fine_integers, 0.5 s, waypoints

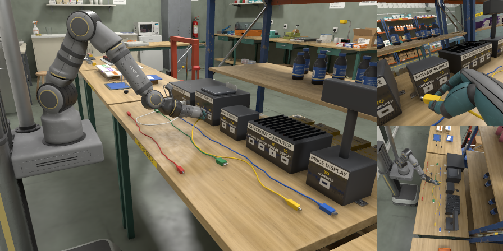R 539 -154 79, 67 47 -57, 59 -80 3, 2, tips 14 30 104, 13 51 105, 6 37 53. Base. Camera 24 -1089 444, 41 84 -35, 90 -44 0
53881,-15376,7884,-24377,-8215,-12869,159,1422,2971,10400,1330,5052,10473,566,3728,5344,0,0,0

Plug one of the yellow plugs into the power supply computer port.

56203,-21721,6491,-27691,-1310,-14506,22,1558,4695,9699,1585,3492,9819,564,3779,5284,3,-1,0
